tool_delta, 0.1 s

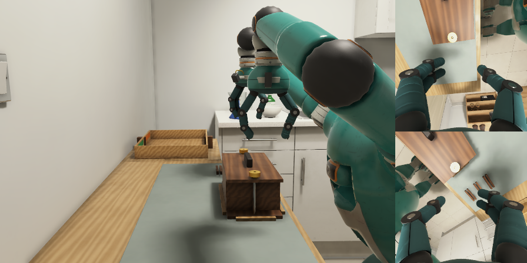R 161 134 1119, 0 100 1, -78 -1 62, 60, tips 0 -39 146, 12 38 146, -12 37 147. L 154 135 768, -1 100 0, 98 0 -20, 61, tips 0 40 145, 12 -38 146, -12 -38 146. Base. Camera 1197, 0 17 99, 100 2 0

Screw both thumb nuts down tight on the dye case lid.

done
